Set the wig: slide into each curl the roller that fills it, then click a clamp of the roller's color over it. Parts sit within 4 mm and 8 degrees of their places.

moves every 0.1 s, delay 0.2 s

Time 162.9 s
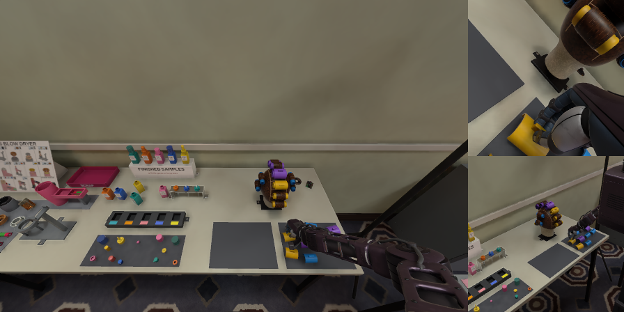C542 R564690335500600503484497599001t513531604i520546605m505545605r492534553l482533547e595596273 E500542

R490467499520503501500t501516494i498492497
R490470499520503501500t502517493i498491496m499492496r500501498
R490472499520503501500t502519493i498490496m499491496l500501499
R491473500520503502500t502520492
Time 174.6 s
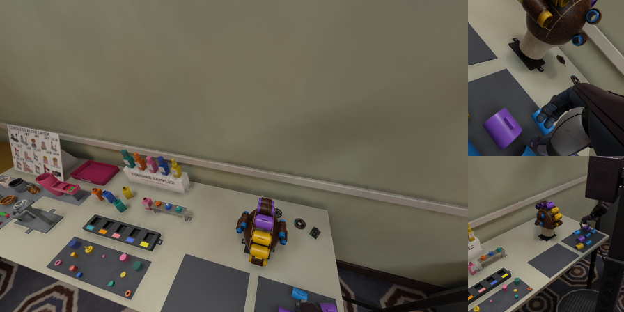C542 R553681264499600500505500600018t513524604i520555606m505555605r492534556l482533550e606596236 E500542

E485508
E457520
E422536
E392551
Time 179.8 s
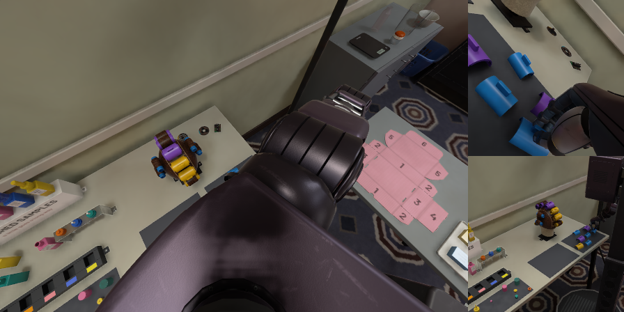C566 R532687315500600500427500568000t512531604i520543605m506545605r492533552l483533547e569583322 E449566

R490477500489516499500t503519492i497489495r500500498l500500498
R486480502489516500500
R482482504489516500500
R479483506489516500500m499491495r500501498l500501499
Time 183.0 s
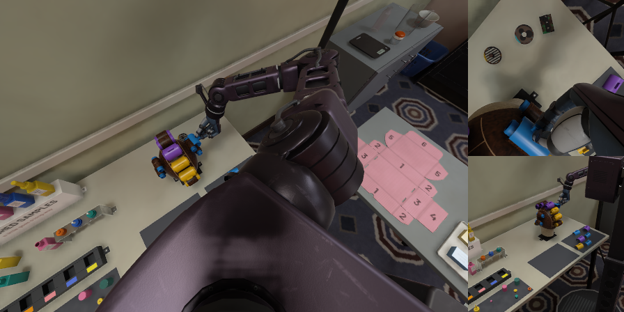C566 R467639335429548448539588528000t515532604i515545606m505543604r491536547l482535543e551573338 E449566

R499500499503500501500t501519492m499496498
R499501499508499504500t500519492i499485494
R499501498512499507500
R499501497514499508500
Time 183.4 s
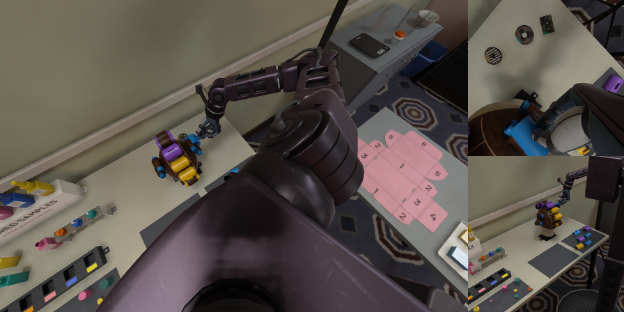C566 R467640335429549449538587531000t516532604i518545606m505543604r491536547l482535543e552572338 E449566

R499501497514499508500
R498501497514498509500t500518492i503485493
R496502496511499507500
R494503494t499518492
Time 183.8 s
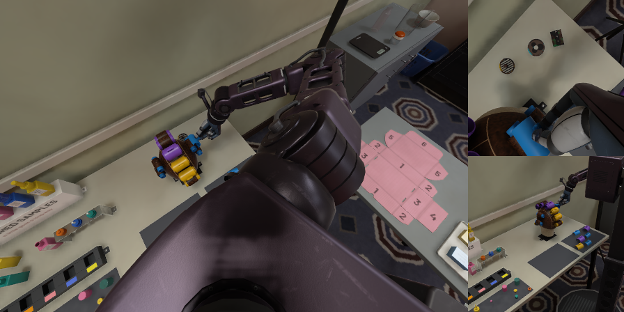C566 R467640335425550457529584546000t515532604i514545606m504543604r491536547l482535543e554572337 E449566

R492505494
R491505494500500500500
R491506494t498518492i502485494
R491506492
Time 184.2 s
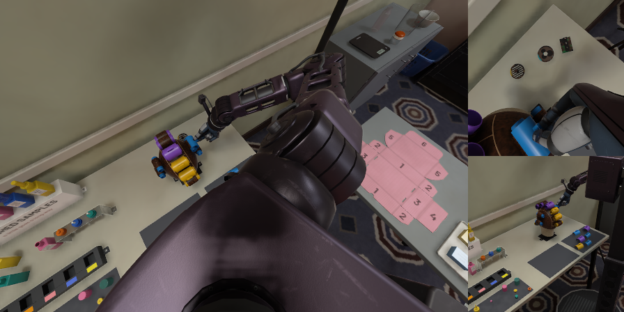C566 R465641333422549461523581554000t514532604i514545605m504543604r491536547l482535543e554574336 E449566

R490506492
R489506493t499519492i496487495m500495497
hold
hold
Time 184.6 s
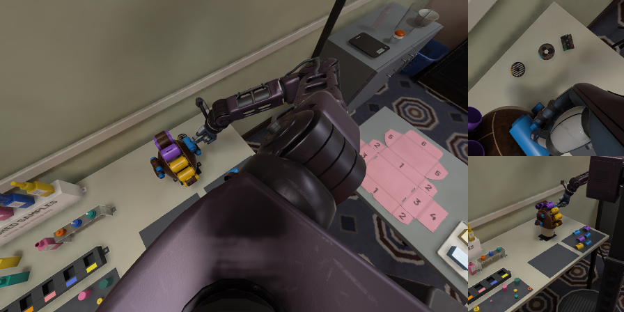C566 R462643332422548461523581554000t517531604i522545606m504541603r491536547l482535543e551577336 E449566

hold
R496502498
R501498501
R502498501500501500500
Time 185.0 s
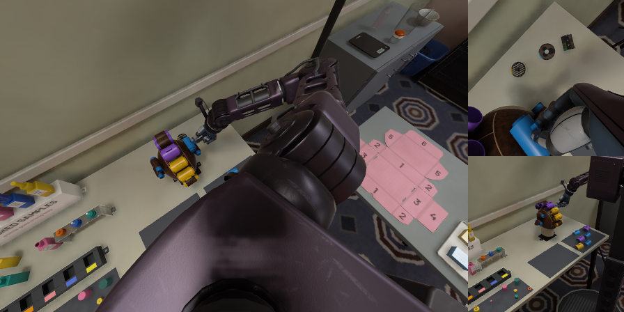C566 R462643332422548461523581554000t516531603i520545606m504541603r491536547l482535543e551577336 E449566

hold
hold
hold
R499500499
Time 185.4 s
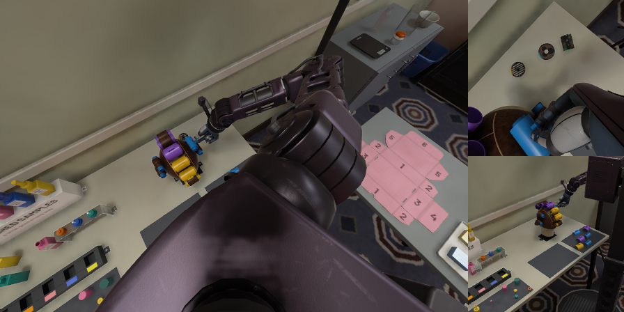C566 R465642332422548461523581554000t516532604i520546606m504542603r491536547l482535543e555575336 E449566

R498501498
R498501498
hold
hold
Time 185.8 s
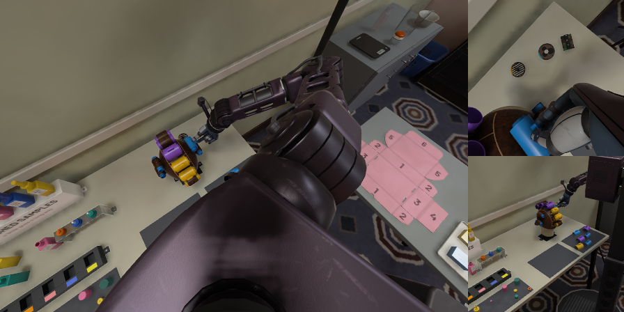C566 R464642332421548461523581554000t516531604i520546606m504542603r491536547l482535543e554576336 E449566

Rt499510497i499493498m500498499
Rt501500500i500500501m500500501
Rt500498500i500503500m500502500
Rt499496500i500505500m500504500
Rt498493500i499511500m500510501r500500501l500500501
Rt497492500i500512499m500510501r501497503l500498504
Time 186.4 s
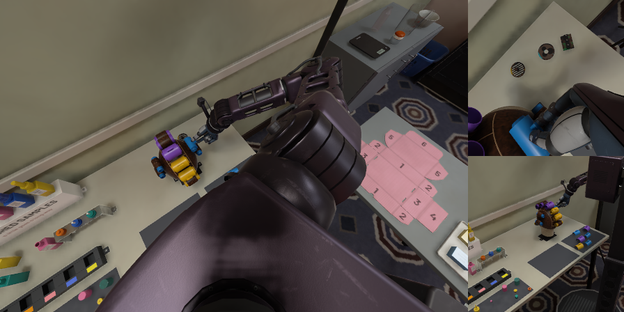C566 R464642332421548461523581554003t517529604i519546607m505543603r491536547l482535543e554576336 E449566

Rt497497500i500507496m500507501r500498505l500499503
Rt498501500i501504498r500499503l501498503
R504497501501499499500i501500500m501502501r500500502l501499504
R511494505t499501500i501499501r500500502
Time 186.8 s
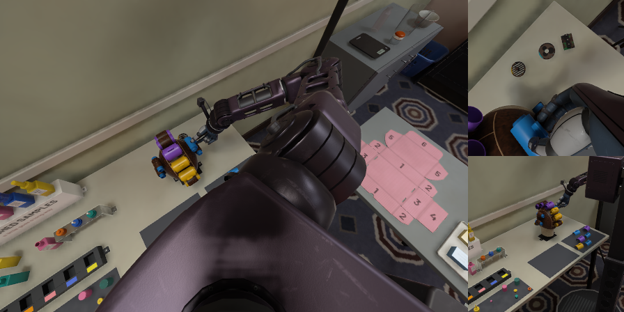C566 R464643332421548461523581554019t514522604i519556604m505553604r492533551l481533546e554576336 E449566

R517495503504496499500
R520501494509490499500r500500502
R520508486513486498500i500499500r500500502
R518512483514485497500
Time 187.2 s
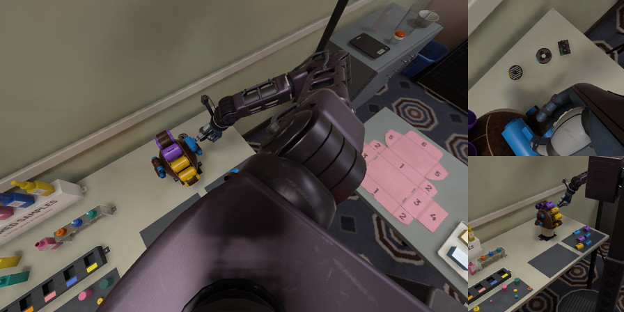C566 R469641333424551460522578558018t513524604i520555605m505555605r492534553l482532549e557572336 E449566

R516514481514485497500
R515516480514485498500r500500501
R514517480514485498500
R513517480514486498500
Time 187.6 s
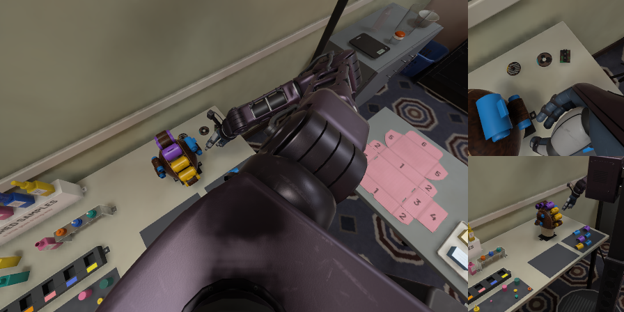C566 R477647326435562456510564576018t513524604i520555605m506555605r492533555l482532550e560571334 E449566

R514517479514486498500
R514517479514485498500e502509495
R514518479514485497500
R514517479514485498500
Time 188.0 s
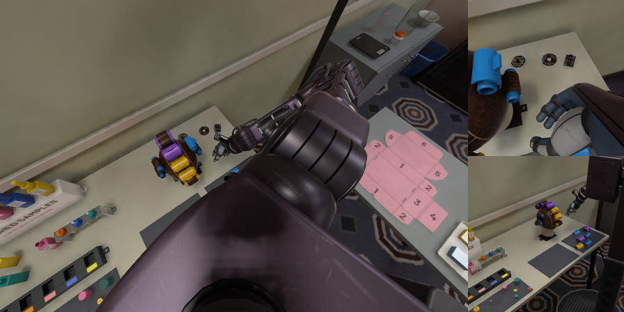C566 R483654318446572457494547588018t513524604i520555605m506555605r492533555l482532550e562575331 E449566

R515518478514486498500
R515518478514486498500
R514518478514485498500
R514518478514485498500
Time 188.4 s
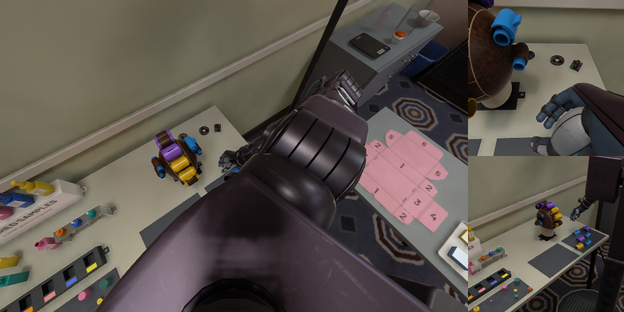C566 R491663308458583464473527593018t513524604i520555605m506555605r492533556l482532550e564581327 E449566

R515519478514485498500
R515520478514486498500
R514521479513487498500
R513524481512488498500
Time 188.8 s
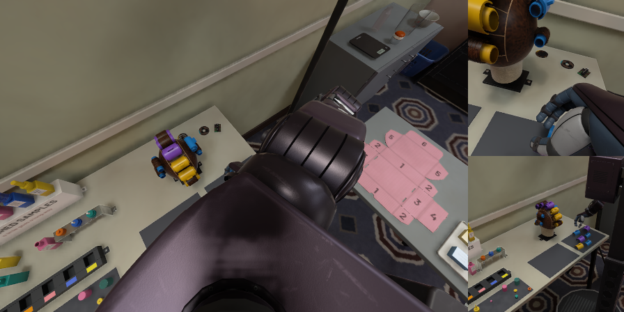C566 R498671300467591473454510588018t513524604i520555605m506555605r492533556l482532550e565588321 E449566

R509522487508492499500
R503517494504496500500
R500510499
hold
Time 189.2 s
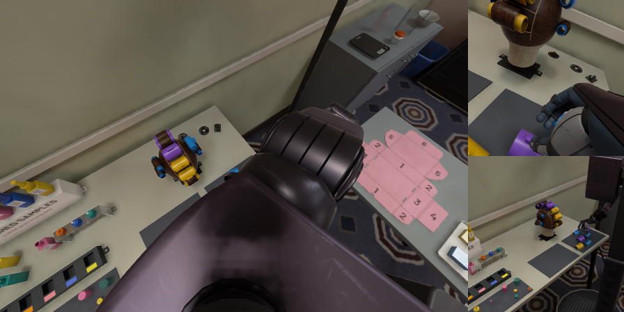C566 R502679294471594481444500583018t513524604i520555605m506555605r492533556l482532550e566593316 E449566

hold
hold
R499508500500500499500e495504500
R499515500
R498516500
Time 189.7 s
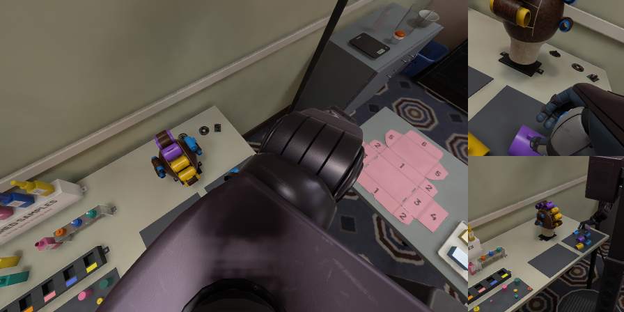C566 R502681295471594481444499583018t513524604i520555605m506555605r492533556l482532550e565595315 E449566

R499513499
hold
hold
R499500500
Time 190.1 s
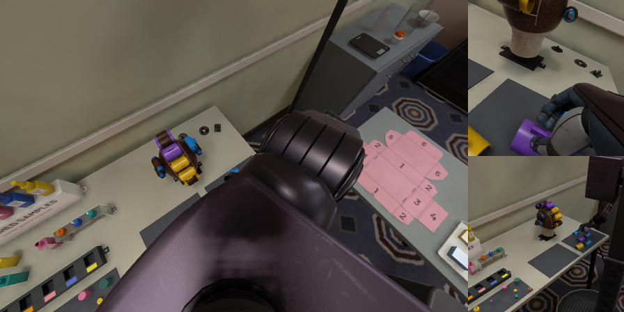C566 R502687294472594481444500583018t513524604i520555605m506555605r492533556l482532550e563598313 E449566

hold
Rt500504500i500495500m500495500
hold
Rt500504500i500495500m500495500
Rt500504500i500495500m500495500
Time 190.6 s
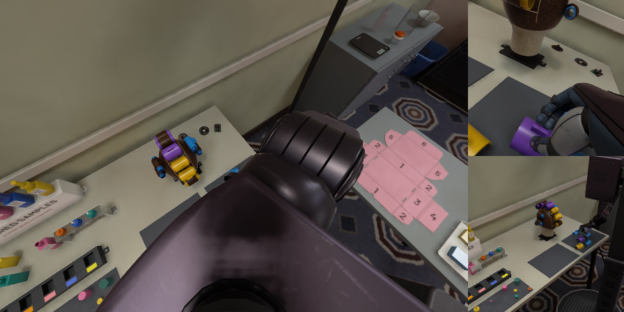C566 R502687294472594481444500583012t513527604i520551605m506551605r492533556l482532550e563598313 E449566

Ri500495500m500499500
Rt500499500i500495500
Rt500501500m500498499
Rt500509497i499497498m499494497r500500499
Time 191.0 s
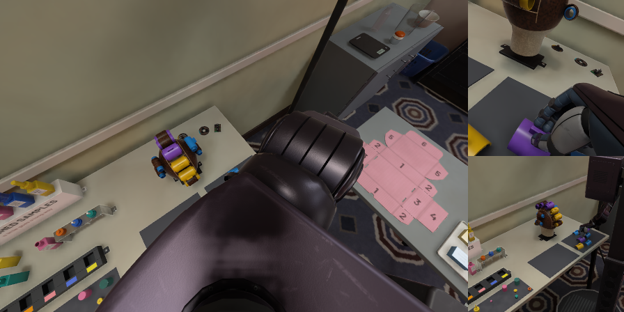C566 R502687295472594481444500583007t513528605i520546606m506550606r492533556l482532550e563598313 E449566

Rt501517494i498494497m499491496r500500497l500501498
Rt502522491i498493496m499489495l501500498
R499499500r500500497l501500498
R498491500499500499500l501500498
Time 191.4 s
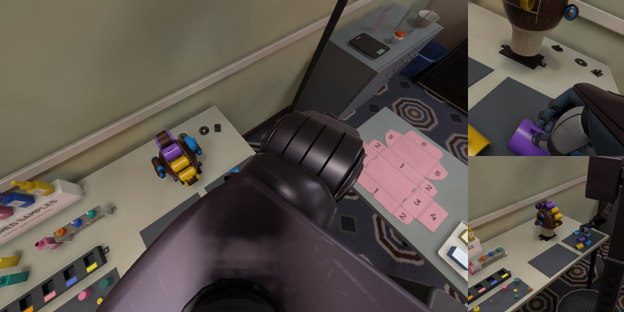C566 R502687295472594481444500583004t513529604i520544605m505549605r492533554l482533548e563598313 E449566

R496480502498499499500t501518493i498492497r500500498l500500498
R487468512496498496500i497489495r500500498l500500498
R478459521493497493500
R473455525491497492500t502517493m499493497r500500498l500501498
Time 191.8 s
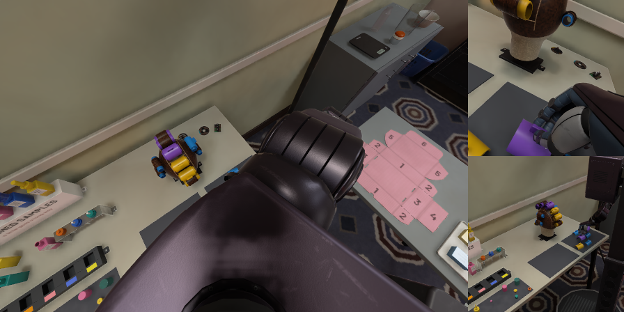C566 R501682295473594479443502582001t513532603i521545605m505546604r492533551l483533546e564596315 E449566

R472453525490497491500
R474453524490498491500e486465530
R475453524490498491500r500501499l500501499
R476454524491498492500
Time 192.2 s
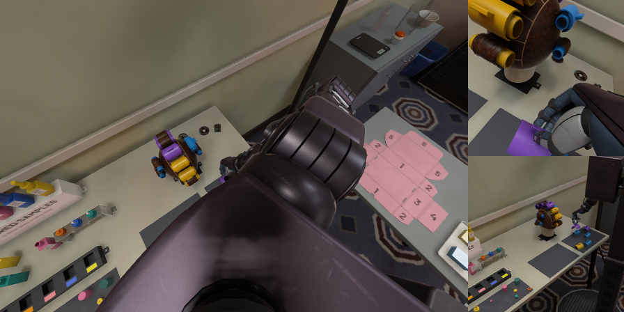C566 R491663305486593467441519578001t512532603i520544605m505546605r492533549l482534544e561583328 E449566

R476453524491499493500
R476454525491500493500
R476455527490500493500t503514494i497492496m500494497r500501499l500501499
R473459530490500494500t503512496i498493497m500495498
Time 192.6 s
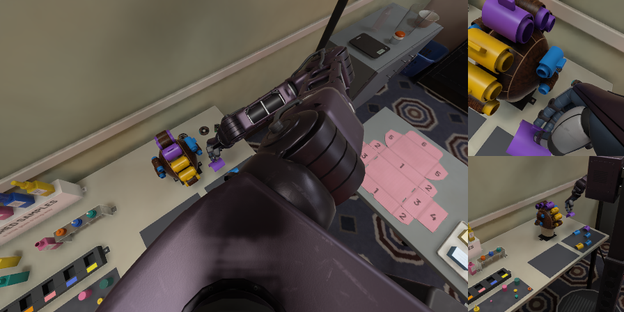C566 R480641317497589454443537574001t512532603i520544605m504545605r492534548l482534543e555569338 E449566

R470463533491500495500m500496498
R466470535491501495500t502512496r499501499
R462476535491501495500
R457483534491501496500e455506510
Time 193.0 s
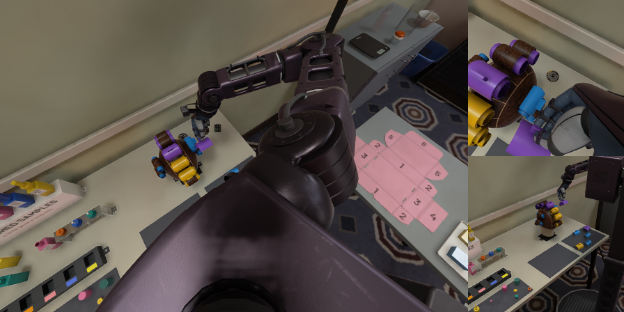C566 R470627329503583444446549569001t512531604i520545605m505545605r492535547l482535542e550566341 E449566

R454490531492502496500e447500510
R450498525493502496500e441496507
R447504518493502495500t502514495i497492497m500495498r500501500e434492503
R447511511494502495500t503516493i497491496m500494497e431492497
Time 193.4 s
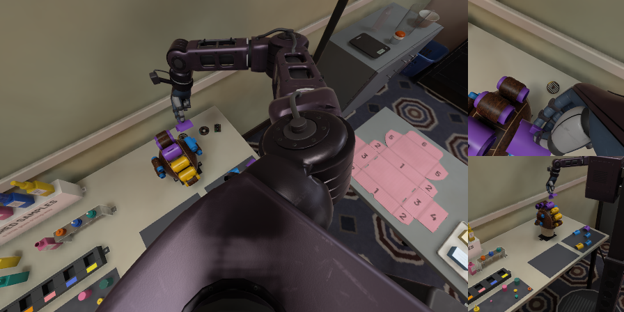C566 R450620343508573432451562562001t512531604i520544605m505546605r491536547l482535542e525567346 E449566

R450516505495502495500t503518493i497489496m500493497e434495489
R461519498497502495500i498489495e445502485
R473519494498502496500
R489516492499501497500
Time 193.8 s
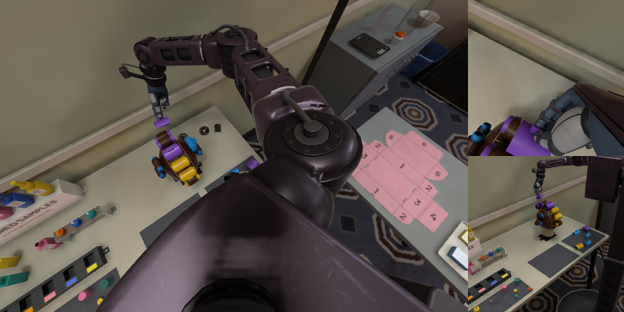C566 R430625346512566426457570557001t512532604i518545605m505546605r491536547l482535542e498565342 E449566

R499511493t502515494i499490496m500494497
R503505495t502512496i499492497m500496498
hold
hold
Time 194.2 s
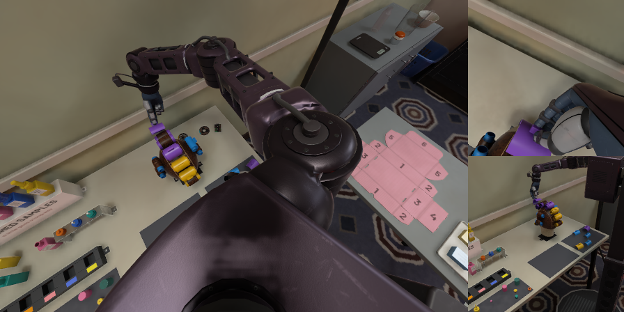C566 R427630344513565425459572556001t512532604i519544605m506546605r491536547l482535542e493568340 E449566

hold
hold
hold
R501499498
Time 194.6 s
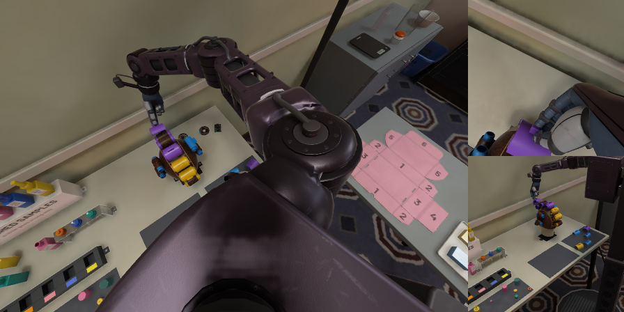C566 R427630344513565425460572556001t512531604i519544605m506546605r491536547l482535542e493568340 E449566

R501499497
hold
hold
hold
R501500498504501499500
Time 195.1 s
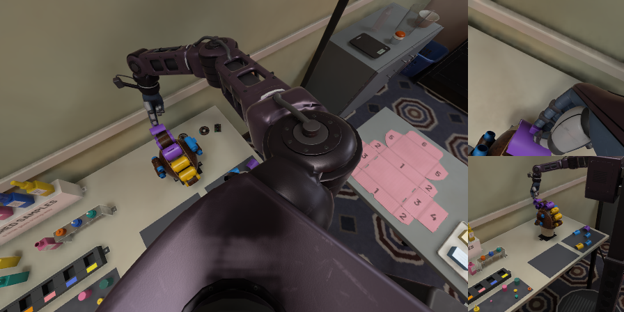C566 R428630343513565425459572556001t512531604i519544605m506546605r491536547l482535542e494568340 E449566

R502501497509501498500
R502501497512501497500
R502501496511501497500
R504505492507501498500
